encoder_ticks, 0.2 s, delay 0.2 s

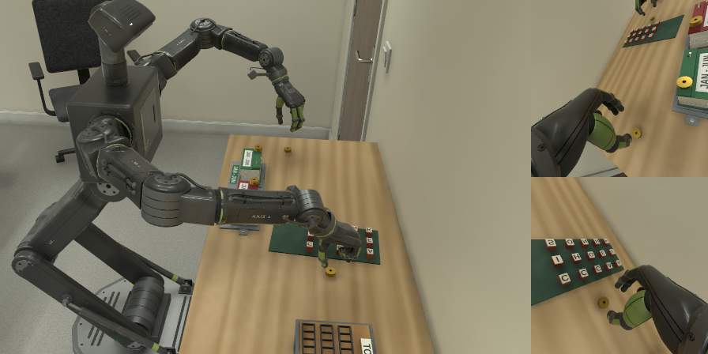R joints 101 51 -112 69 113 -45 -19, 620 -332 58, 0 0 -100, 87 49 0, 46, tips 15 16 124, 23 77 125, 6 78 125, -10 40 66, -22 39 60. L joints 118 65 -117 105 106 -49 -7, 491 253 116, -1 -1 -100, -74 68 0, 46, tips 15 -16 124, 23 -77 126, 6 -78 126, -9 -40 66, -21 -39 59. Torso joints 358. Base. Camera 469 -1238 880, -2 84 -55, 100 5 3
3198,2633,778,2836,3332,1539,1826,46,15,16,124,23,77,125,6,78,125,-10,40,66,-22,39,60,3394,2783,713,3246,3249,1494,1970,46,15,-16,124,23,-77,126,6,-78,126,-9,-40,66,-21,-39,59,358,0,0,2048

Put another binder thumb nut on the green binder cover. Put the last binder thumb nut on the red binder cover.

3179,2632,782,2834,3328,1555,1820,46,15,17,124,23,77,125,6,77,125,-10,40,66,-21,39,59,3339,2781,654,3279,3036,1587,2226,46,15,-17,124,23,-77,126,6,-78,126,-9,-40,66,-21,-39,59,358,0,0,2048
